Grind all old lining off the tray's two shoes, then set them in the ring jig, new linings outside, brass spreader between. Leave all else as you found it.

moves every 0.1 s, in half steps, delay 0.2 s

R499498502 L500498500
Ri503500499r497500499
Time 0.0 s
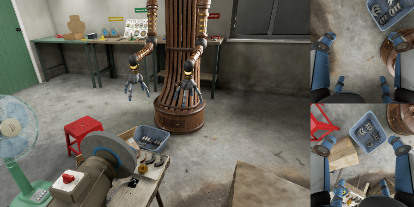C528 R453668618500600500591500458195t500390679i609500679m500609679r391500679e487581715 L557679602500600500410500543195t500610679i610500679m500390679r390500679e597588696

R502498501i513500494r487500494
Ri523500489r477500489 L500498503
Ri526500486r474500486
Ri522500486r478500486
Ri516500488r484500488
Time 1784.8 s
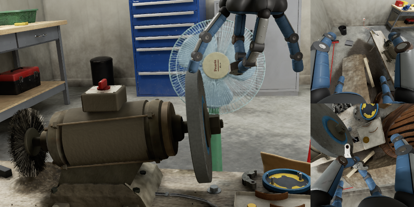C515 R546536445491600501515503401011t500476682i616500677m490507670r385500677e615459524 L499449301423550540497434575195t500610679i610500679m500390679r390500679e632482260

Rt499528484
Rt499528484
Rt499527484
Rt499527484
Rt499528484
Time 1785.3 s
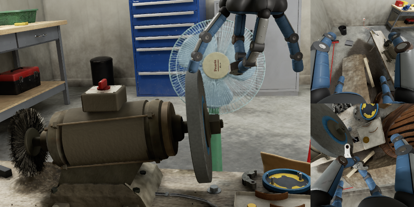C515 R546536445491600501515503401011t500476682i616500677m490506670r385500677e615459524 L499449301423550540497434575195t500610679i610500679m500390679r390500679e632482260

Rt499528484
Rt499527484
Rt499527484
Rt499527484
Rt499527484
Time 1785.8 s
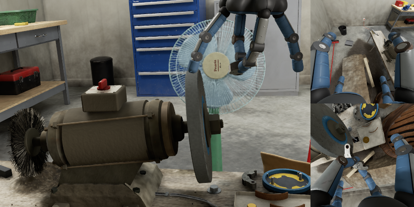C515 R546536445491600501515503401011t500476682i616500677m490506670r385500677e615459524 L499449301423550540497434575195t500610679i610500679m500390679r390500679e632482260

Rt499527484
Rt499527484
Rt499527484
Rt499527484
Rt499527484
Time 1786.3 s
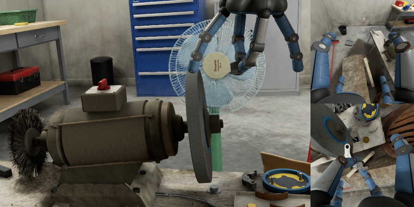C515 R546536445491600501515503401011t500476682i616500677m490506670r385500677e615459524 L499449301423550540497434575195t500610679i610500679m500390679r390500679e632482260

Rt499527484
Rt499527484
Rt499527484
Rt499527484
Rt499527484
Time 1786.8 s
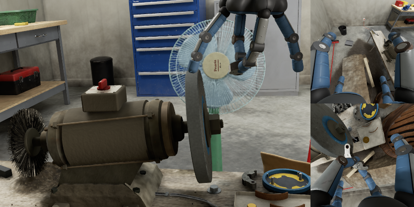C515 R546536445491600501515503401011t500476682i616500677m490506670r385500677e615459524 L499449301423550540497434575195t500610679i610500679m500390679r390500679e632482260

Rt499527484
Rt499527484
Rt499527484
Rt499527484
Rt499527484
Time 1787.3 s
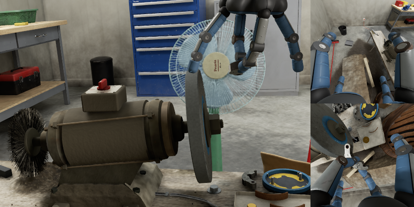C515 R546536445491600501515503401011t500476682i616500677m490506670r385500677e615459524 L499449301423550540497434575195t500610679i610500679m500390679r390500679e632482260

Rt499527484
Rt499527484
Rt499527484
Rt499527484
Rt499527484m514483488
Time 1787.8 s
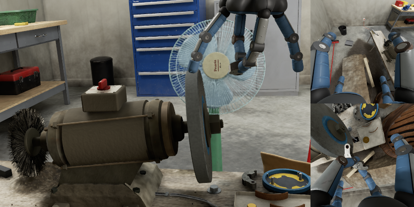C515 R546536445491600501515503401011t500476682i616500677m490506670r385500677e615459524 L499449301423550540497434575195t500610679i610500679m500390679r390500679e632482260

Rt499527484
Rt499527484
Rt499527484m514483489
Rt499527484
Rt499527484
